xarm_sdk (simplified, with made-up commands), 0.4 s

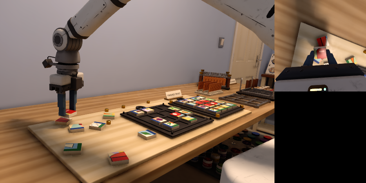R 666 281 67, 2 1 -100, 55 -84 0, 41. Base. Camera -15 506 292, 79 -58 -21, -58 -81 6
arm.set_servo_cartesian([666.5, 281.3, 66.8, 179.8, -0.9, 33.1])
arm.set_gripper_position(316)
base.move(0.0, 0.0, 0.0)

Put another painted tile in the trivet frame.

arm.set_servo_cartesian([615.7, 159.4, 66.9, 179.5, -0.4, 56.9])
arm.set_gripper_position(246)
